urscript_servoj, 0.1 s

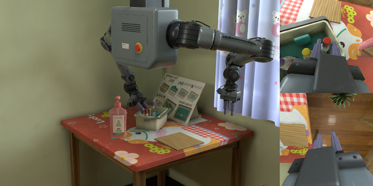R joints 77 37 -100 101 -74 -14 144, 440 -180 212, 0 0 -100, 15 -99 0, 29. L joints 58 64 -118 69 -21 59 12, 338 387 114, -7 -82 -57, -100 9 -1, 31. Torso joints 570. Base. Camera -1212 -1383 815, 63 74 -24, 76 -65 0
servoj([1.3423, 0.6426, -1.7532, 1.7559, -1.2869, -0.2415, 2.5144]) # right
rq_move(175) # right
servoj([1.0143, 1.1120, -2.0567, 1.2077, -0.3751, 1.0216, 0.2171]) # left
rq_move(170) # left
set_torso([0.570])
set_base([0.000, 0.000, 0.0000])

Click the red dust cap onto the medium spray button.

servoj([1.0310, 1.1257, -2.0612, 1.2278, -0.3875, 1.0156, 0.2138]) # left
rq_move(157) # left
set_base([0.000, 0.000, -0.0002])
